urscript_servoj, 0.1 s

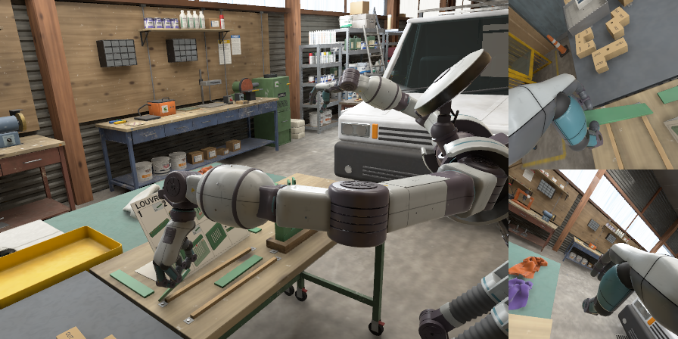R joints 146 87 -88 110 -135 78 -126, 687 -659 424, 39 -31 -87, 70 -52 49, 57, tips 22 19 153, 29 96 155, 6 97 155. L joints 135 59 -106 75 81 -91 95, 805 559 141, -8 -32 -94, -15 -93 33, 18, tips 25 -31 135, 26 -82 136, 9 -56 79. Torso joints 396. Base. Camera 282 1307 708, 35 -89 -30, -93 -35 -6
servoj([2.5439, 1.5179, -1.5322, 1.9196, -2.3574, 1.3612, -2.1918]) # right
rq_move(133) # right
set_thumb([0.022, 0.019, 0.153]) # right
set_index([0.029, 0.096, 0.155]) # right
set_middle([0.006, 0.097, 0.155]) # right
servoj([2.3544, 1.0323, -1.8560, 1.3087, 1.4111, -1.5965, 1.6496]) # left
rq_move(216) # left
set_thumb([0.025, -0.031, 0.135]) # left
set_index([0.026, -0.082, 0.136]) # left
set_middle([0.009, -0.056, 0.079]) # left
set_torso([0.396])
set_base([0.000, 0.000, 0.0000])

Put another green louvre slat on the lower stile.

servoj([2.5445, 1.5187, -1.5316, 1.9204, -2.3564, 1.3609, -2.1921]) # right
set_middle([0.006, 0.096, 0.155]) # right
servoj([2.3831, 0.9921, -1.8298, 1.2519, 1.4158, -1.6664, 1.6132]) # left
rq_move(250) # left
set_thumb([0.025, -0.042, 0.130]) # left
set_index([0.028, -0.069, 0.131]) # left
set_middle([0.009, -0.056, 0.078]) # left
set_base([0.000, 0.000, -0.0001])
